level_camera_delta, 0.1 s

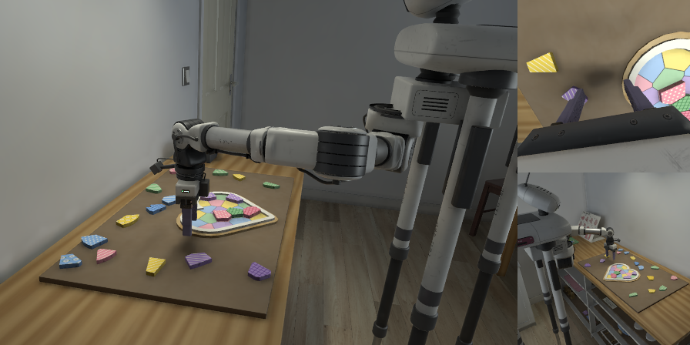R -139 437 840, 1 100 0, 0 0 100, 70. Base. Camera 1332, 2 33 94, 100 -7 0

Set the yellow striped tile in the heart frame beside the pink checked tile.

R475504444500507500500 B500500500
